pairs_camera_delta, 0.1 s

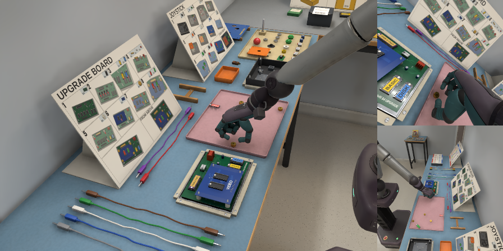R 137 48 1099, 4 82 57, -93 -19 33, 14, tips 17 25 106, 17 66 108, 6 43 74, -10 40 66, -21 39 60. Base. Camera 693, -3 -82 -57

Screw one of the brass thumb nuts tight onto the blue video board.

position x=+0 y=+1 z=+1 rotation rx=+0.1 ry=+0.0 rz=+0.1 grip=-1 thumb thumb_x=+0 thumb_y=+1 thumb_z=+0 index index_x=+0 index_y=+1 index_z=+0 middle middle_x=+0 middle_y=+0 middle_z=+0 ring ring_x=+0 ring_y=+0 ring_z=+0 little little_x=+1 little_y=+0 little_z=-1 | base forward=+0 left=+0 turn_left=+0.0
